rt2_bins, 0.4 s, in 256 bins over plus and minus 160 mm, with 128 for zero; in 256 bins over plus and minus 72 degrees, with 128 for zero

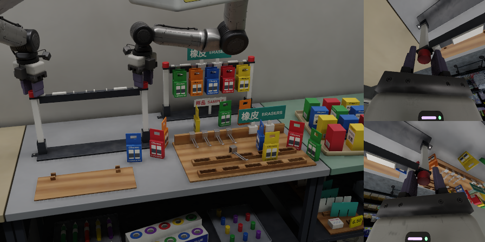R 322 -89 1096, 0 1 -100, 8 -100 -1, 36. L 518 229 1096, 1 -1 -100, -96 -29 -1, 36. Base. Camera -715 779 1583, 63 -65 -43, -72 -70 0

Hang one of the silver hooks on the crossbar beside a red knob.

0 128 128 152 128 128 128 157 128 128 152 128 128 128 156 128 128 128
